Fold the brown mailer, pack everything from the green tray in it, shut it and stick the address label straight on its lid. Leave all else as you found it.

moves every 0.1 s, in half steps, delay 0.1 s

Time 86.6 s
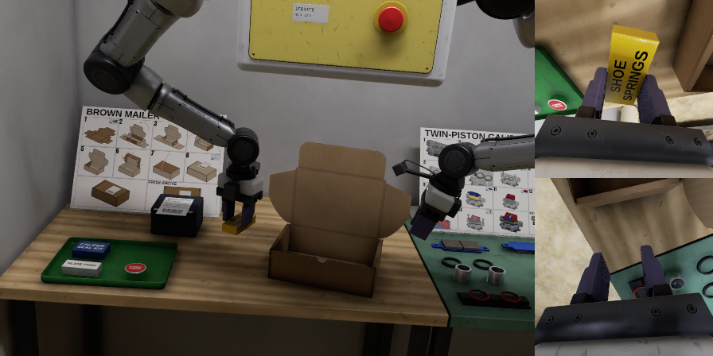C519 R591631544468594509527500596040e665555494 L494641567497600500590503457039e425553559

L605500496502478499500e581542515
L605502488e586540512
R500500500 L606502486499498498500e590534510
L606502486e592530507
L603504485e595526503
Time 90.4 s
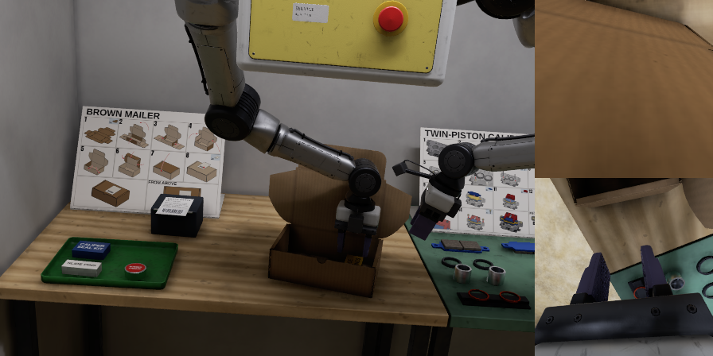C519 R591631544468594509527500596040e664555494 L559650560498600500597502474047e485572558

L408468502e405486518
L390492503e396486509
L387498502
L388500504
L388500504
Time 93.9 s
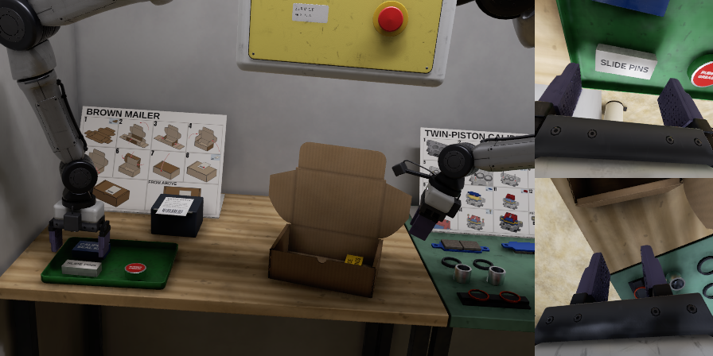C519 R591631544468594509527500596040e664555494 L406656542498600500600502493094e390528528

L497534499
L499512498
hold
L500500500500500500483
hold
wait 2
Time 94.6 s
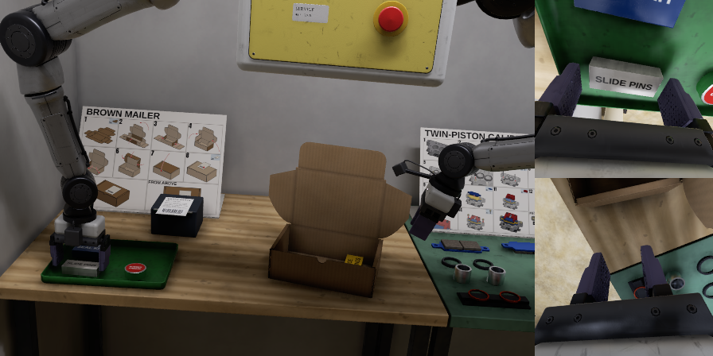C519 R591631544468594509527500596040e664555494 L406662542498600500600502493094e394536530

hold
hold
L498500501
hold
hold
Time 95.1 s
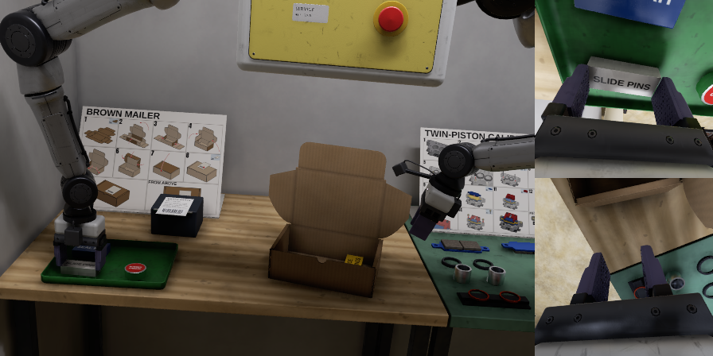C519 R591631544468594509527500596040e665555494 L406662542498600500600502493077e394536530

hold
L503454501
L510408501
L528396505500502500500
L558414510
L588448516499504498500
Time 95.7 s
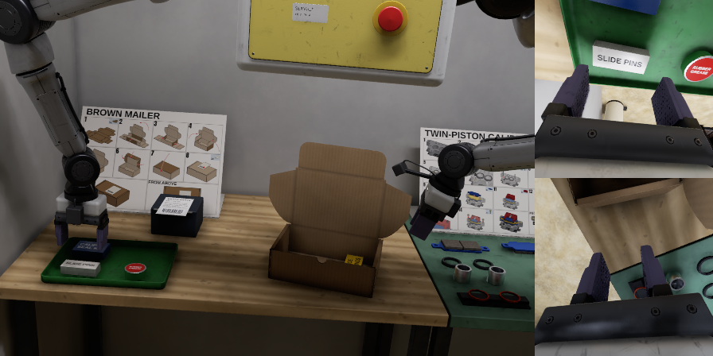C519 R590631544467594509527500596040e664555494 L408647543497600500600503492077e388523527

L603476522500506500500
L613494523500506500500
L614498522500506500500e528546539
L612500521500506500500e533548544
L611502524500508500500
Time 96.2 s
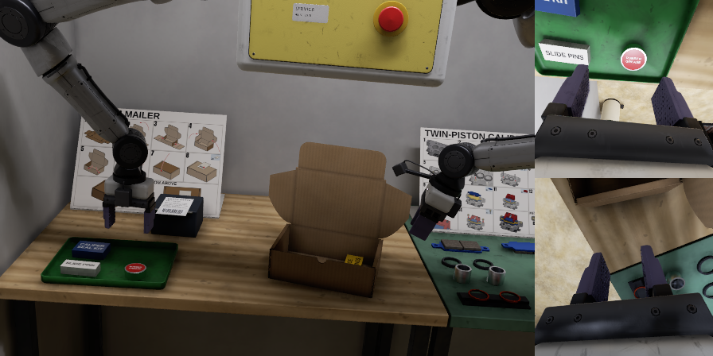C519 R591631544468594509527500596040e665555494 L435640548497600500599503488077e391527532

L610504522
L612502521499506498500
L610502522499506498500
L610502522500506500500e563554550
L613502523500506500500e569550551
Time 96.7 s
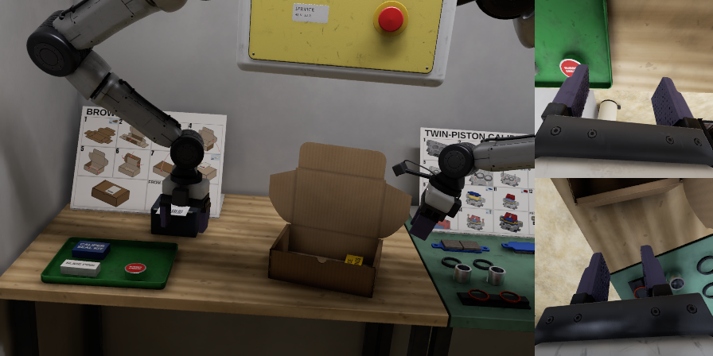C519 R591631544468594509527500596040e665555494 L464640554498600500598502482077e403542543

L611502524500508500500e575550546
L609502520500506500500e577548542
L612502517500506500500e583546539
L612502510e587544535
L612502496500502500500e589542527
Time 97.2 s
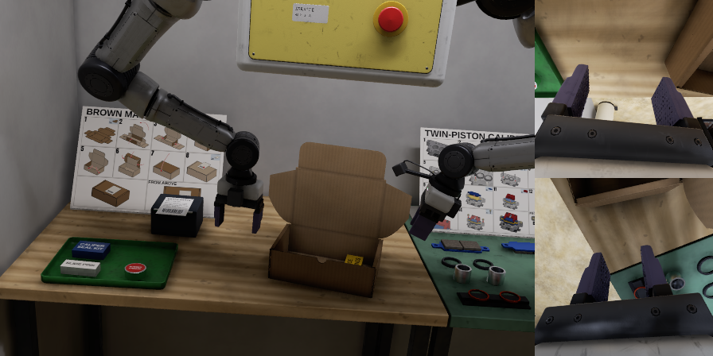C519 R590631544468594509527500596040e664555494 L494641559497600500597502476077e424556555

L610502481500502500500e589544518
L608504473e592542509
L607504471e593540504
L609504470e597536498
L608504469e599532494
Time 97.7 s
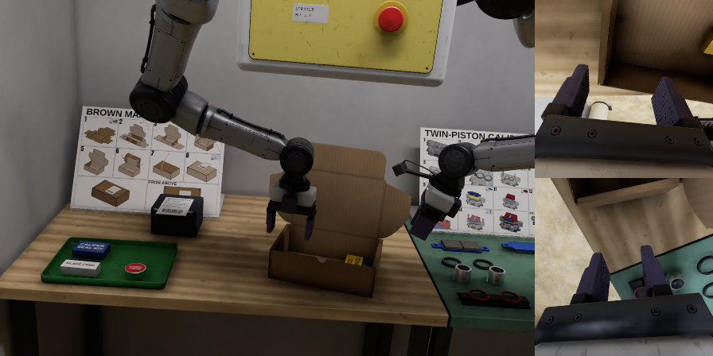C519 R591631544468594509527500596040e665555494 L524642555497600500597503475077e449567559

L606506470e599528489
L599524476e596526484
L583540485e588522477
L548532492
hold
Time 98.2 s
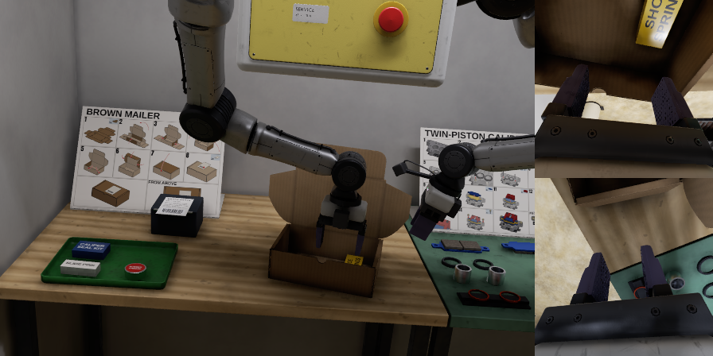C519 R591631544468594509527500596040e665555494 L551647548497600500597503475077e475574556

hold
hold
L472470504
L443446508
L413460520
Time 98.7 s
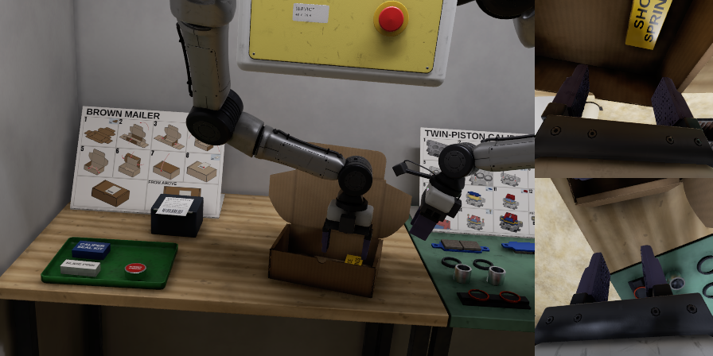C519 R591631544468594509527500596040e664555494 L551646547498600500597502474077e475574556

L398486526e402472517
L391500530e398468512
L390500532e401466506
L391500530e403464498
L391500525500500500517e405460492
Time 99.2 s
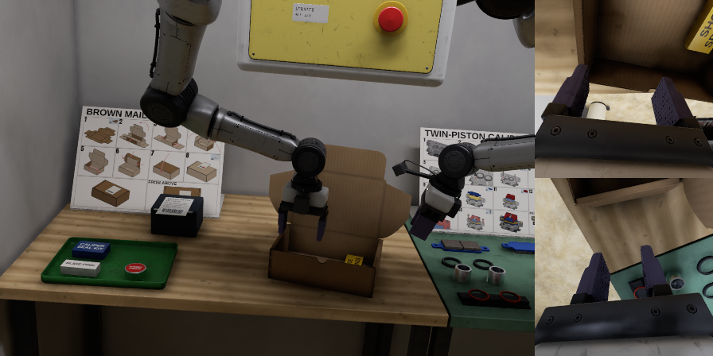C519 R591631544468594509527500596040e665555494 L525641555498600500597502474077e449567559

L391500521500498500500e408458486
L389500513e410458481
L389500501500496500500e412458473
L389500492500494500500e416456466
L391498484500494500500e420454462
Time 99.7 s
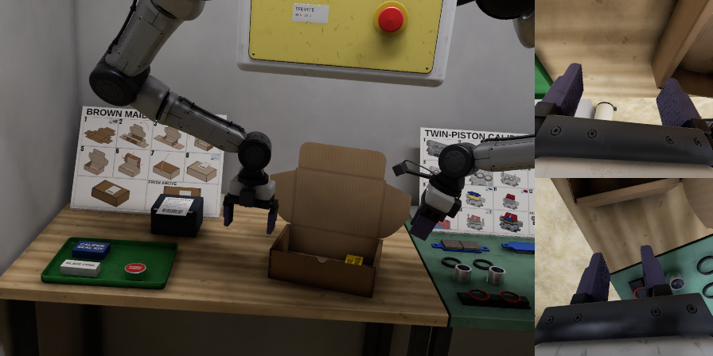C519 R591631544468594509527500596040e665555494 L495641559498600500597502476094e424556555

L391498480500494500500e424452457
L390500478500494500500e428450455
L390500478500494500500e434448454
L390498478501492502500e441446455
L390498478501492502500
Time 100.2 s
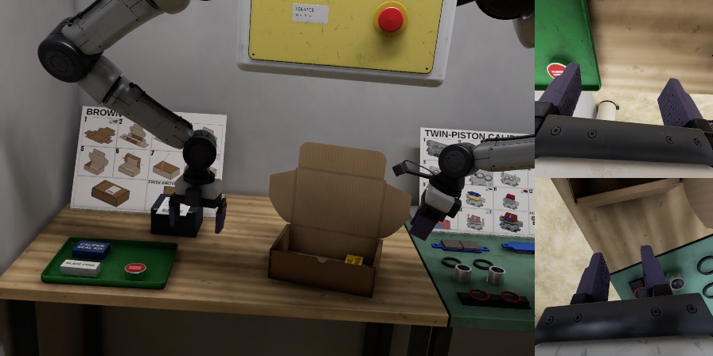C519 R591631544468594509527500596040e665555494 L466640554498600500598502482094e404542544

L390498478500494500500
L390498478500494500500
L390498478500494500500
L391500480500494500500
L391502480500492500500
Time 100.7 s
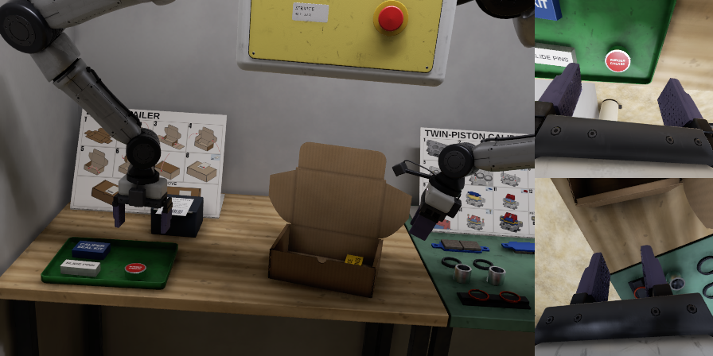C519 R591631544468594509527500596040e664555494 L436640548498600501599502488094e391528532

L393508479500494500500
L395524478500496500500
L405534481
L441524489
L480510497
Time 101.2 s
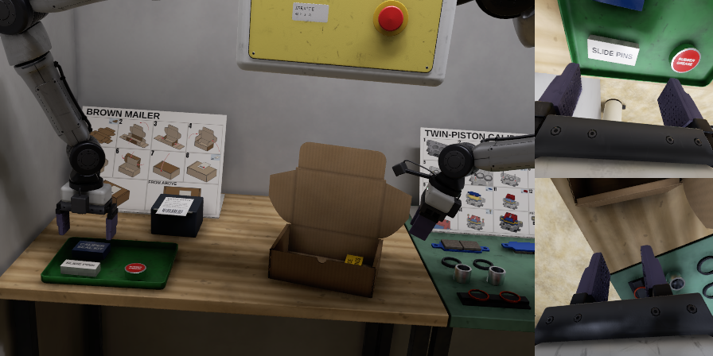C519 R591631544468594509527500596040e664555494 L408644542498600500600502493094e387521526

hold
L503500501
hold
hold
L500538500e514532517
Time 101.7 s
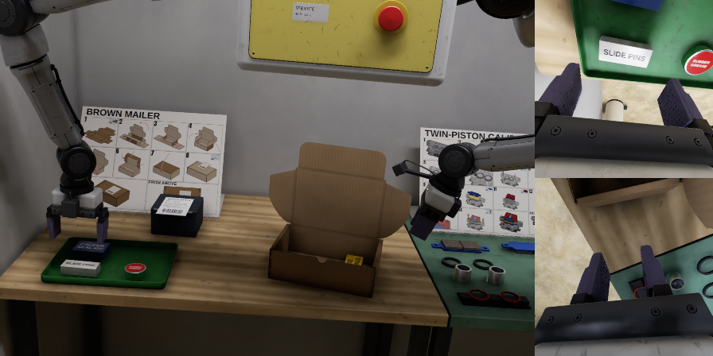C519 R591631544468594509527500596040e664555494 L405646542498600501600502492094e387521526

L498574501
L504580503500500500500
L500564500
L498536501
hold
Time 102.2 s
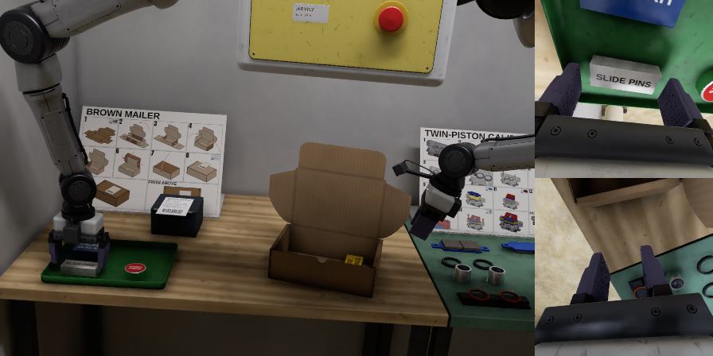C519 R591631544468594509527500596040e665555494 L405662542498600500600502493094e393534530

hold
L500500500500500500482
hold
hold
hold
hold
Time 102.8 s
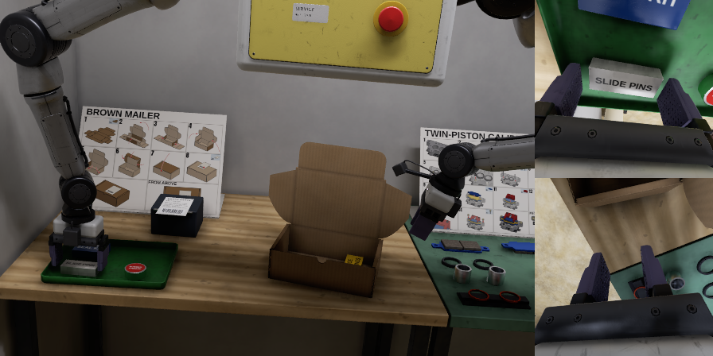C519 R591631544468594509527500596040e664555494 L405662542498600500600502493088e394536530

hold
hold
hold
L503452501
L510408501
L526396506
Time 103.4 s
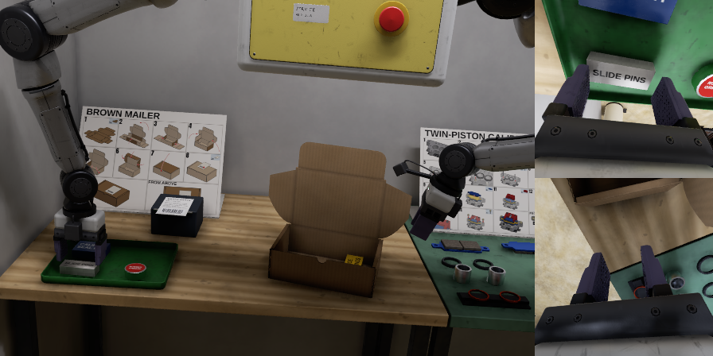C519 R591631544468594509527500596040e664555494 L406656542498600501600502493076e392533530

L538428507500502500500
L527470504
hold
hold
L500500500
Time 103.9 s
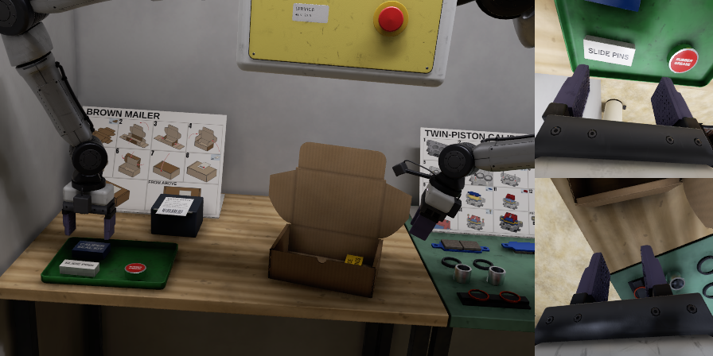C519 R591631544468594509527500596040e665555494 L411643543498600501600502492076e387521526

L498502501500500500518
L480532497499500498500
L458570493498500496500
L465562494500500496500
L486524499
hold
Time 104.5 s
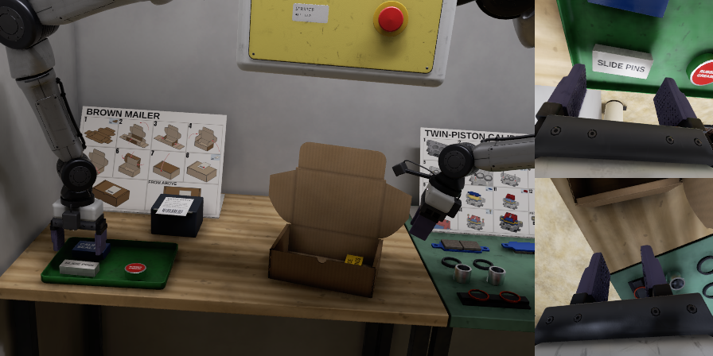C519 R591631544468594509527500596040e664555494 L405654542500600500600500492088e390528528

hold
L500500500
hold
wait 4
L502502499
hold
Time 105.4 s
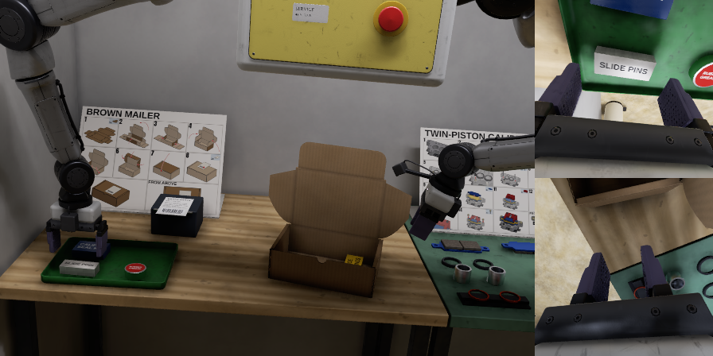C519 R591631544468594509527500596040e664555494 L405654542500600500600500492094e390528528

hold
hold
L499524498
L499546498
L502550499
L501538502
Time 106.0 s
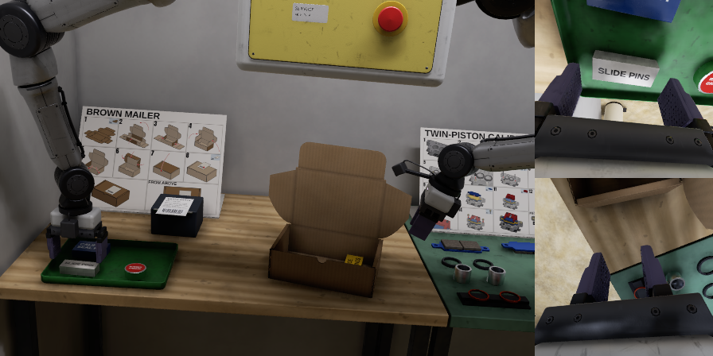C519 R591631544468594509527500596040e664555494 L405659542500600500600500492094e392533529

L498522501
hold
hold
L500498500500500500482
L500500500
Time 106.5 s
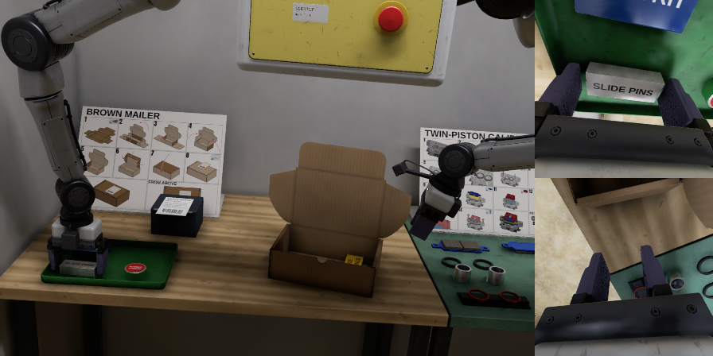C519 R591631544468594509527500596040e664555494 L405664542500600500600500492094e395538530

hold
hold
hold
hold
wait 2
L503452501
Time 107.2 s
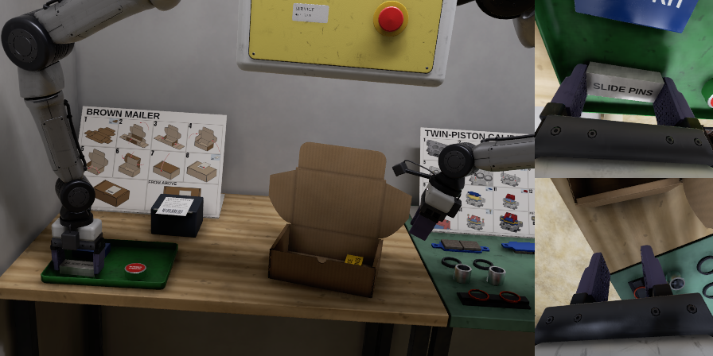C519 R591631544468594509527500596040e664555494 L405664542500600500600500492079e395538530

L508408502
L524394507
L556412511500502500500
L588444516500506500500
L605472521500506500500e509510520
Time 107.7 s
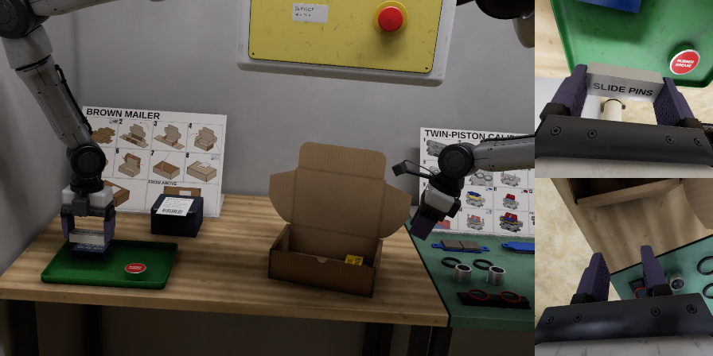C519 R591631544468594509527500596040e664555494 L413644544500600500600500491079e388522526

L613490523499506498500
L614498525499506498500
L612500521500506500500
L613498523500506500500
L613498523500506500500
